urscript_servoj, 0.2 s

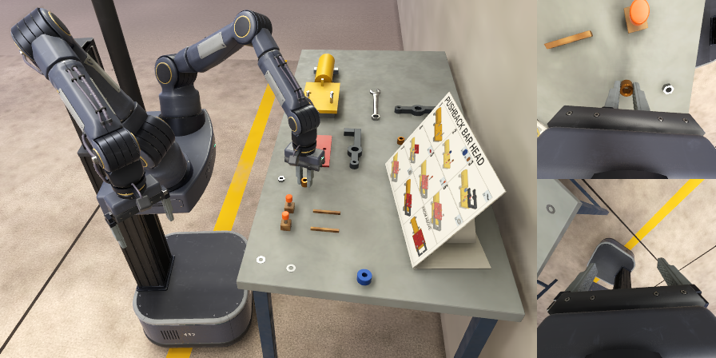R joints 26 -27 -35 126 -29 61 0, 99 -452 1019, 0 0 -100, -76 -65 0, 110. L joints -29 69 13 72 -34 56 -59, 476 -125 856, 0 0 -100, -88 47 0, 21. Torso joints 535. Base. Camera 436 -1101 1712, -6 76 -65, 100 2 -7
servoj([0.4549, -0.4744, -0.6141, 2.1975, -0.5010, 1.0711, -0.0053]) # right
rq_move(0) # right
servoj([-0.5044, 1.2075, 0.2205, 1.2589, -0.6004, 0.9856, -1.0384]) # left
rq_move(206) # left
set_torso([0.535])
set_base([0.000, 0.000, 0.0000])

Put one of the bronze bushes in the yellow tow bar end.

servoj([0.4554, -0.4753, -0.6132, 2.1982, -0.5013, 1.0712, -0.0046]) # right
servoj([-0.4955, 1.1211, 0.2327, 1.2910, -0.5787, 1.0383, -1.0452]) # left
rq_move(254) # left
